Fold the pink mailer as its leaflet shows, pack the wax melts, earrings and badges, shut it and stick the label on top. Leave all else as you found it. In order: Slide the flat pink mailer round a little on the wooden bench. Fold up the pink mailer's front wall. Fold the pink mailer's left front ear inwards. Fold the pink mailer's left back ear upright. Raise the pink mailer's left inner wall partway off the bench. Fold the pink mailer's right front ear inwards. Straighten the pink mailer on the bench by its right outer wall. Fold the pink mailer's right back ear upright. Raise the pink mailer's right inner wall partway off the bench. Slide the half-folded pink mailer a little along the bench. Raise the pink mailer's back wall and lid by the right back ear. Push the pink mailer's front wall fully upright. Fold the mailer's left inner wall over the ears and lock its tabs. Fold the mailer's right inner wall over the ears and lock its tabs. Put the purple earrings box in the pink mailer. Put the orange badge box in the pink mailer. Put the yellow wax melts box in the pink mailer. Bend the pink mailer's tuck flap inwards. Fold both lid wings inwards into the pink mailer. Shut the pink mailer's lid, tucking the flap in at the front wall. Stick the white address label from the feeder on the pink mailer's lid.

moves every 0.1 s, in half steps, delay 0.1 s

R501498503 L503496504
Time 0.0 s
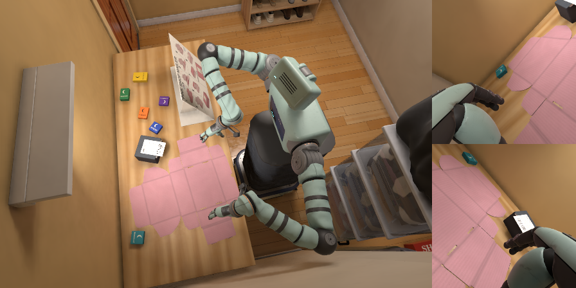C567 R490785376500600500402500478081t513490603i518589604m503590605e488720449 L499775287500600500598500522081t513510603i518411604m503411605e588742258

R503492504 L504492502
R504482502e510472498 L504482502e504474502
R504468502499500502500e517450497 L504468502499500502500e504456504
R504456504e521442499 L505456503e503454504
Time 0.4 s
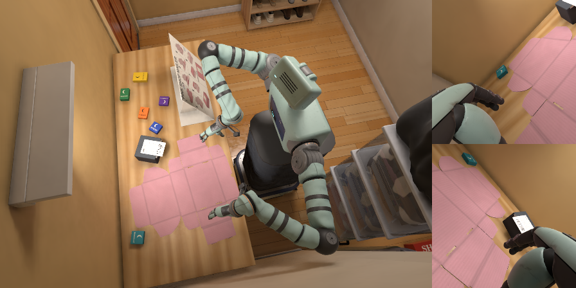C567 R490783376500600500402500478081t513490603i518589604m503590605e489717449 L499773287500600500598500522081t513510603i518411604m503411605e588739258

R504450504e520442501 L505448503e499458502
R501446503e519440503 L504444502e497460501
R499450502e518444500 L501450503e497462501
R499456502e516450499 L501456503e497466501
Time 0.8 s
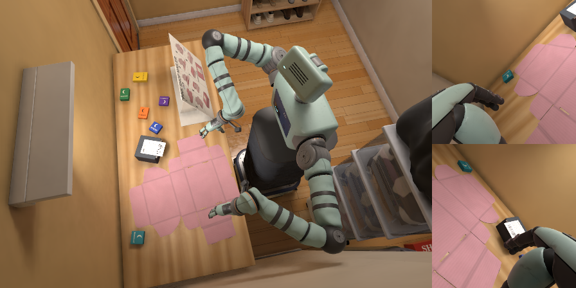C567 R490770377499600500402499478081t513490603i518589604m503590605e495700450 L500760287499600500598501522081t513510603i518411604m503411605e589726259

R501462503e512456499 L501462503e497470501
R501462503e510458498 L501462503e497468501
R501456503e512452499 L501454503e497462501
R503454504e512450499 L501452503e496460503
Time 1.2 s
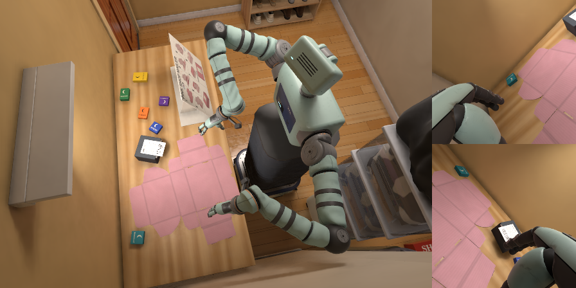C567 R490761376500600500402500478081t513490603i518589604m503590605e498689450 L500752287499600500598501522081t513510603i518411604m503411605e589718259

R503456504e510452498 L501456503e497462501
R501456503e510452498 L501456503e497460501
R499456502e510452498 L501456503e497458501
R501458503e510452498 L501456503e497460501
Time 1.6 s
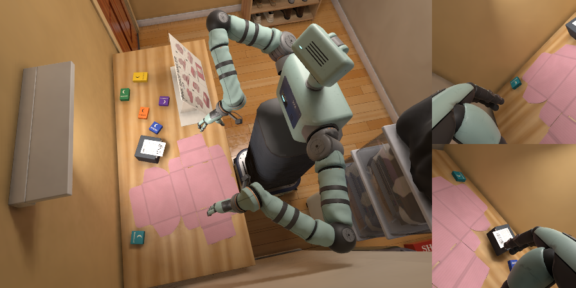C567 R490752376500600500402500478081t513490603i518589604m503590605e500678449 L500742287499600500598501522081t513510603i518411604m503411605e589708260

R501460503e508454497 L501460503e497460501
R501468503e505458494 L501468503e499462502
R501480503e504468493 L501478503500500500500e499470502
R501492503501500498500e501486494 Le497486501
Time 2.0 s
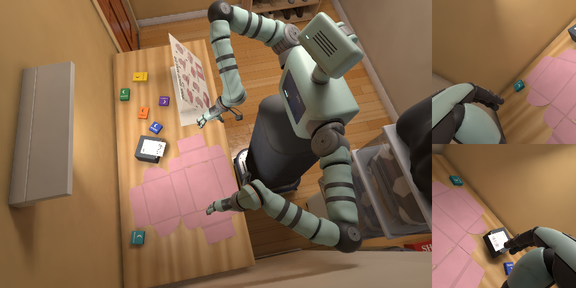C567 R490745376499600500402500478081t513490603i518589604m503590605e502670449 L499736287499600500598501522081t513510603i518411604m503411605e589702260

Re501498498
hold
hold
hold
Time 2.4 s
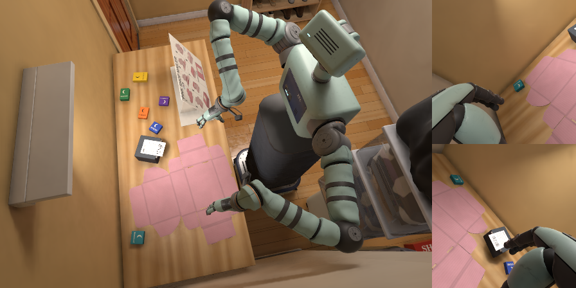C567 R490746376501600501402501478081t513490603i518589604m503590605e502668448 L499736287500600500598500522081t513510603i518411604m503411605e589700260

E497500
E479501
E449501
E417502
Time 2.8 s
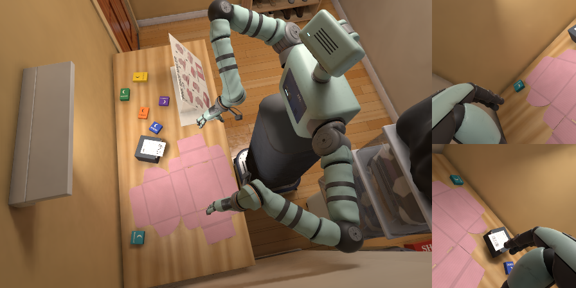C567 R490745376500600500402500478081t513490603i518589604m503590605e502668448 L499736287500600500598500522081t513510603i518411604m503411605e589700260

E396503
E393503
E409503
E441502
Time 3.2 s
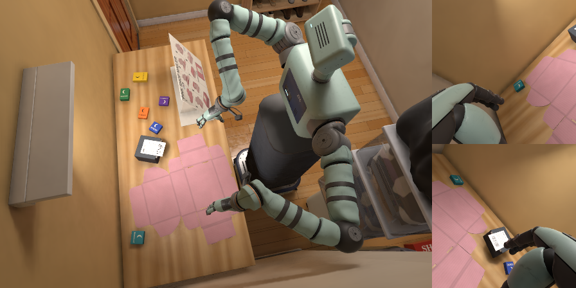C567 R490745376500600500402501478081t513490603i518589604m503590605e502668448 L499736287500600500598500522081t513510603i518411604m503411605e589700260

hold
hold
hold
hold
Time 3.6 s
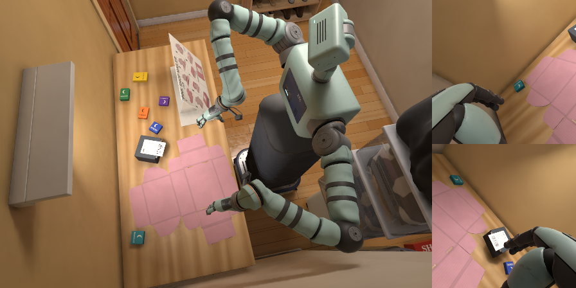C567 R490745376500600500402500478081t513490603i518589604m503590605e502668448 L499736287500600500598500522081t513510603i518411604m503411605e589700260

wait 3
L499498504500502500500
L489502510498506500500
L479506518494512503500e471536499
L466512526493518507500e462560502
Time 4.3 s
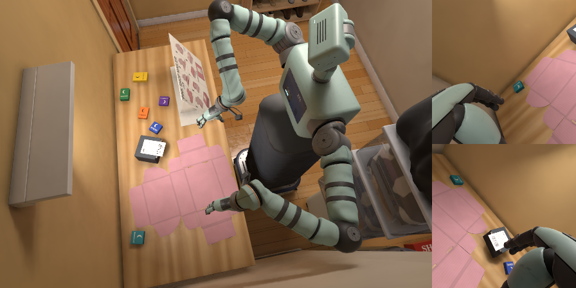C567 R490745376500600500402500478081t513490603i518589604m503590605e502668448 L498736288500600500598500520081t513510603i518411604m503411605e588701260

L457518534493522509500e453572508
L450524539493522509500e442590518
L448528541494522511500e440608530
L448536539494520513500e443620546
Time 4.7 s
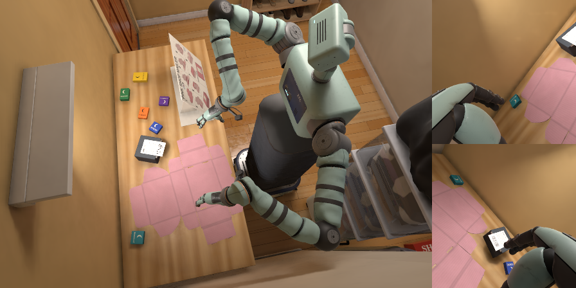C567 R490745376500600500402500478081t513490603i518589604m503590605e502668448 L487742295493600495600508502081t513510603i518411604m503410605e574723264

L453544536496514511500e449626561
L461552533497510507500e456626576
L470562529e466622591
L480572526502500500500e478612599
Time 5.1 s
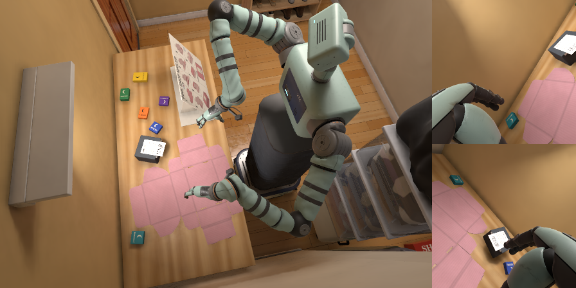C567 R490745376500600500402500478081t513490603i518589604m503590605e502668448 L476753302486599494599513491081t513510603i518411604m503410605e565750280

L490578524503498493500e487596604
L502580524504498489500e493580603
L510576525504498487500e500564595
L514568524504498487500e504548583
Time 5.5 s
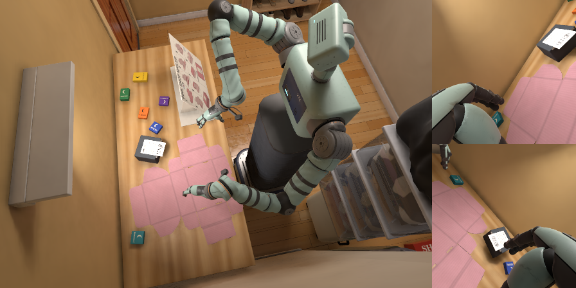C567 R490745376500600500402500478081t513490603i518589604m503590605e502668448 L474769306491600497599509492081t513510603i518411604m503410605e563765297

L514554522502500489500e503532564
L513536516501500492500e501518544
L508516509e500508522
L503502504
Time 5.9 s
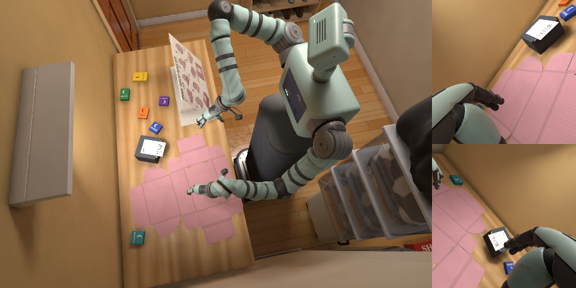C567 R490745377500600500402500478081t513490603i518589604m503590605e502668448 L478782311500600500600500493081t513510603i518411604m503410605e564774312

L502498500500500500500
hold
hold
hold
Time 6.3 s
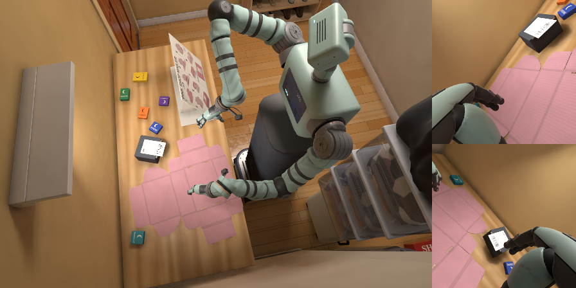C567 R490745377500600500402500478081t513490603i518589604m503590605e502668448 L478782311500600500600500493081t513510603i518411604m503410605e564774312

hold
L503492504
L505492503
hold
L502496502
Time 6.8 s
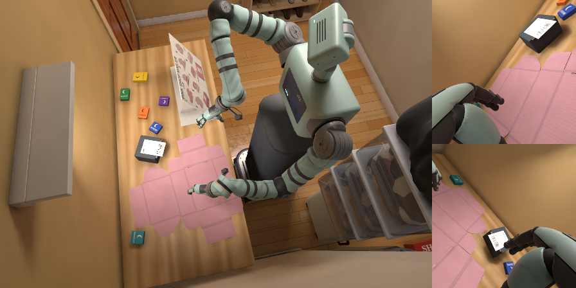C567 R490745377500600500402500478081t513490603i518589604m503590605e502668448 L478782311500600500600500493081t513510603i518411604m503410605e564774312

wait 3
B500502499
B499505499
B498507499
B498508498
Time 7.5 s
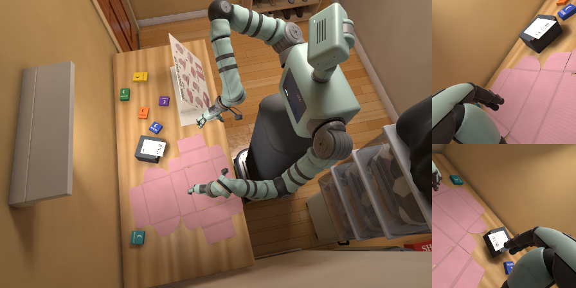C567 R490745376500600500402501479081t513490603i518589604m503590605e503668447 L478782311500600500600500493081t513510603i518411604m503410605e564774311

B499509498
B499509498
B498509498
B498507499
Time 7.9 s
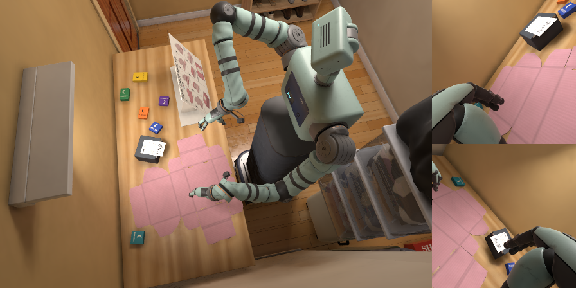C567 R492745372500600500402500479081t513490603i518589604m503590605e505668443 L479782307500600500600500492081t513510603i518411604m503410605e566774307

B499505499
B500503499
hold
R501498504
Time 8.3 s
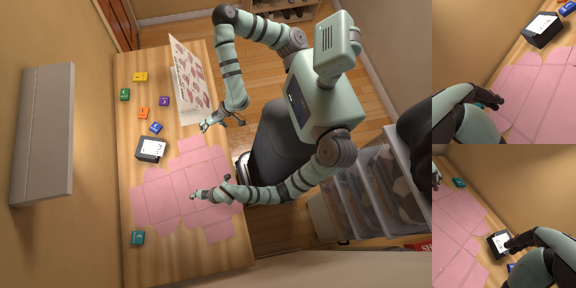C567 R493745371500600501402500479081t513490603i518589604m503590605e506668442 L480782305500600500600500492081t513510603i518411604m503410605e566774306

hold
hold
hold
hold
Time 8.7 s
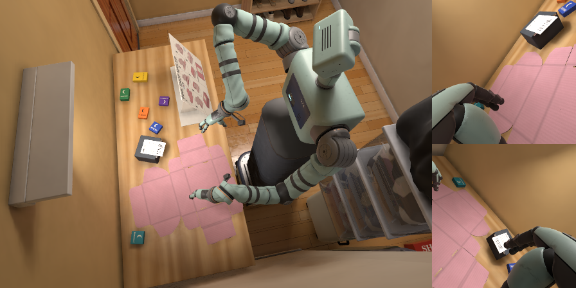C567 R492745371500600500402501479081t513490603i518589604m503590605e506668442 L480782306500600500600500492081t513510603i518411604m503410605e566774306

hold
hold
hold
hold
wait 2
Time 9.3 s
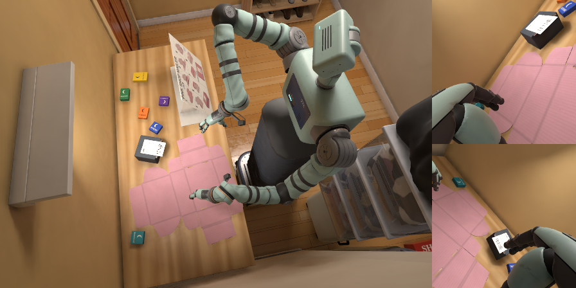C567 R493745371500600500402500479081t513490603i518589604m503590605e506668442 L480782306500600500600500492081t513510603i518411604m503410605e566774306

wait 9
E508500
E526502
E552506
E581509
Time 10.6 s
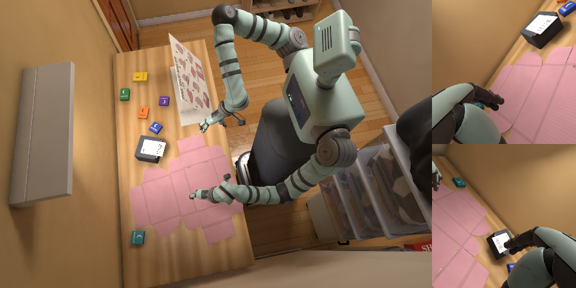C567 R493745371500600500402500479081t513490603i518589604m503590605e506668442 L480782306500600500600500492081t513510603i518411604m503410605e566774306

E608512
E631514
E648517
E660518
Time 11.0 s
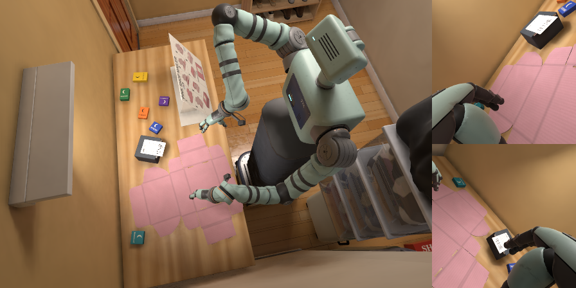C567 R493745371500600500402500479081t513490603i518589604m503590605e506668442 L480782306500600500600500492081t513510603i518411604m503410605e566774306

E666519
E665518
E656517
E642516
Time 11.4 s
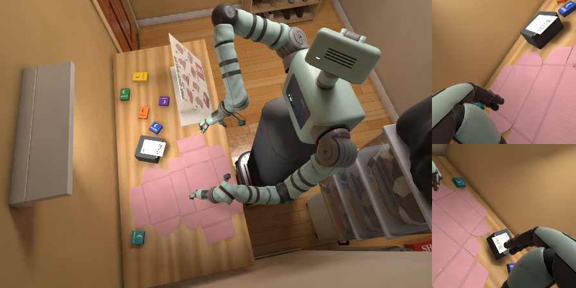C567 R493745371500600500402500479081t513490603i518589604m503590605e506668442 L480782306500600500600500492081t513510603i518411604m503410605e566774306

E622514
E597511
E569507
hold
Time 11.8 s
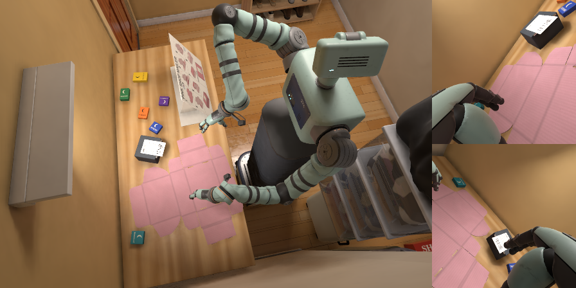C567 R493745371500600500402500479081t513490603i518589604m503590605e506668442 L480782306500600500600500492081t513510603i518411604m503410605e566774306

hold
hold
hold
hold
hold
